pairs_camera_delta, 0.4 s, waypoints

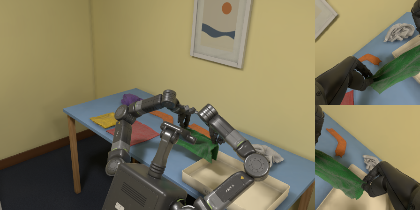R 288 175 1478, 2 90 44, 71 -32 63, 0, tips 17 34 124, 22 49 125, 5 47 125, -12 47 122, -27 49 110. L 145 114 1609, 2 89 45, -71 33 -63, 1, tips 17 -35 125, 23 -52 126, 6 -50 126, -12 -47 122, -28 -49 109. Base. Camera 1721, 3 -92 -40

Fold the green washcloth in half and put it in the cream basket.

R: position x=+53 y=+10 z=-29 rotation rx=+2.0 ry=+1.1 rz=-1.9 thumb thumb_x=+2 thumb_y=+31 thumb_z=-14 index index_x=-3 index_y=-18 index_z=-9 middle middle_x=+0 middle_y=-8 middle_z=-5 ring ring_x=+0 ring_y=+1 ring_z=+0 little little_x=+0 little_y=+0 little_z=+0 | L: position x=+51 y=+10 z=-29 rotation rx=+1.9 ry=+1.2 rz=-1.8 grip=-1 thumb thumb_x=+2 thumb_y=-33 thumb_z=-15 index index_x=-4 index_y=+22 index_z=-10 middle middle_x=-1 middle_y=+10 middle_z=-5 ring ring_x=+0 ring_y=-1 ring_z=+0 little little_x=+0 little_y=-1 little_z=+0 | base forward=+0 left=+0 turn_left=+0.0
